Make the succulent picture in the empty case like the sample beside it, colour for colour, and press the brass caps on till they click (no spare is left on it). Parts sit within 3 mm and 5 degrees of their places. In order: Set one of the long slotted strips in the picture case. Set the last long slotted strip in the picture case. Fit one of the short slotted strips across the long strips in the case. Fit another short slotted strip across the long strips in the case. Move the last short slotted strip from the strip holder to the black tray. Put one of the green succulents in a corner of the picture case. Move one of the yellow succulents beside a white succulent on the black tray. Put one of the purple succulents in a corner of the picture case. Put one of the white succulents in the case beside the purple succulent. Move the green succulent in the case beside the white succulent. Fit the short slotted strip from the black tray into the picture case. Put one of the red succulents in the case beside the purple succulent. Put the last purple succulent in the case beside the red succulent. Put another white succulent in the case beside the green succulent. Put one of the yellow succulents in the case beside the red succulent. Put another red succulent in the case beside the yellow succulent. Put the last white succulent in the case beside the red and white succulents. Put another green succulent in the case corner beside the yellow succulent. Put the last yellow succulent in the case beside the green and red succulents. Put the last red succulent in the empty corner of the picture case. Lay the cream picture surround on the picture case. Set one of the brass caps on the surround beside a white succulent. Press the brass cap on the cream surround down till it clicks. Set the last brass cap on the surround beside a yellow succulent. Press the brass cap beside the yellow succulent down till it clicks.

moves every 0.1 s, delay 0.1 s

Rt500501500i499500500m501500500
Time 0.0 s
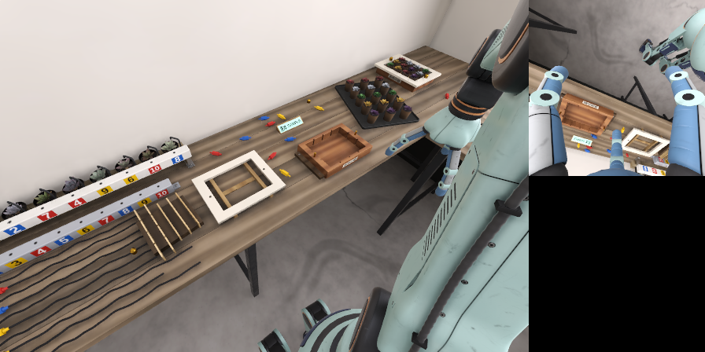C552 R599614351501600500414500449142t500418647i571541647m429541647e551514288

R500501500t500512500i490494500m510494500
R500502500
R500502500t500510499i491495499m509495499
Rt500507499i491495499m509495499
Rt500506500i490495500m510495500
Rt500505500i490494500m510494500
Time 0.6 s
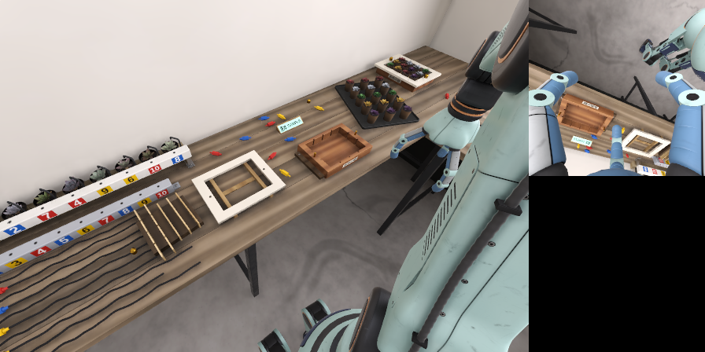C552 R599615351501600500414500449118t500433646i558533647m442533647e552514288

Rt500506500i489494500m511494500
Rt500507500i490494500m510494500
Rt500508500i490494500m510494500
Rt500509500i490494500m510494500
Rt500509500i490494500m510494500
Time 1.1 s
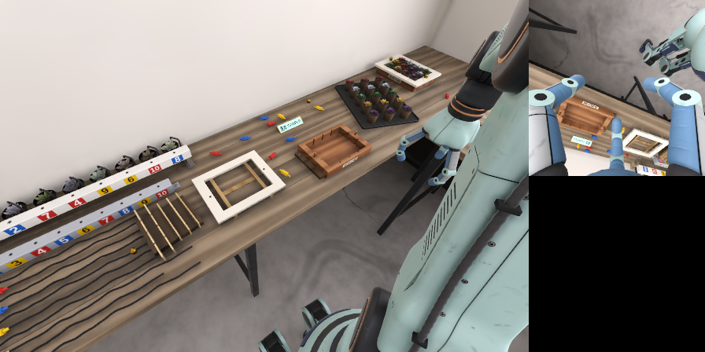C552 R599615351501600500414500449087t500443647i542524647m458524647e552514288

Rt500509500i490494500m510494500 B500499500
Rt500511500i490494500m510494500 B502496500
Rt500512500i489494500m511494500 B504491500
Rt500512500i489494500m511494500 B506485500
Rt500512500i489494500m511494500 B507480500
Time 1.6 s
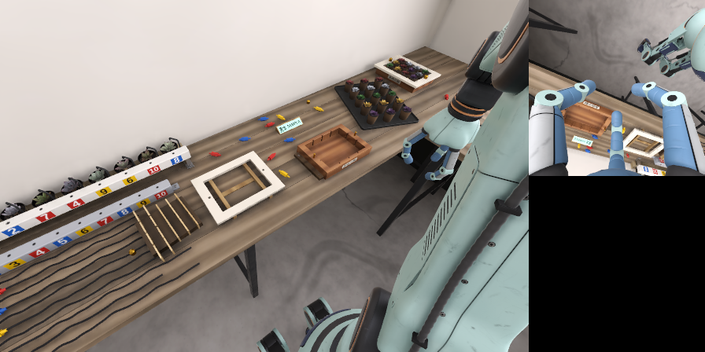C552 R599615351501600500414501449053t500459647i527516647m473516647e552514288

Rt500512500i495497500m505497500 B509476500
Rt500512500i495497500m505497500 B510473500
Rt500512500 B512469500
Rt500506497i489493495m511493495 B513466500
Rt500504500i499499500m501499500 B514464500
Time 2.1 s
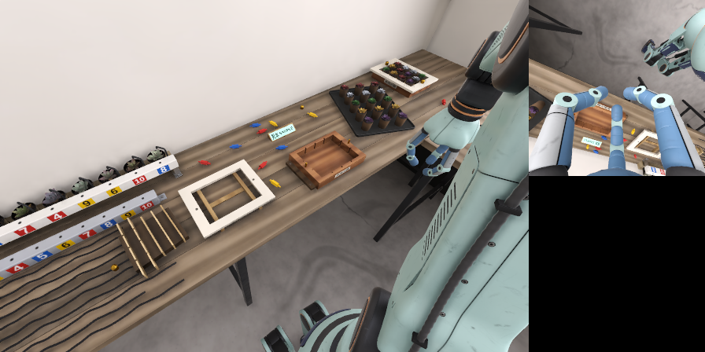C552 R599615351501600500414501449024t500479647i516510647m484510647e552514288

Rt500506498i492495496m508495496 B514464500
Rt500513495i486492492m514492492 B514463500
Rt500499501i504502502m496502502 B514463500
Rt500495503 B514464500
Ri508506504m492506504 B513465499
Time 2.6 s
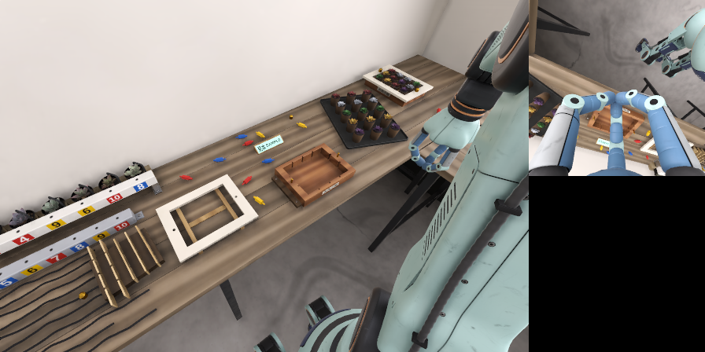C552 R599615351501600500414500449002t500489643i507503643m493503643e552514288

B512467499
B511470500
B511473500
B509478500
B507481500
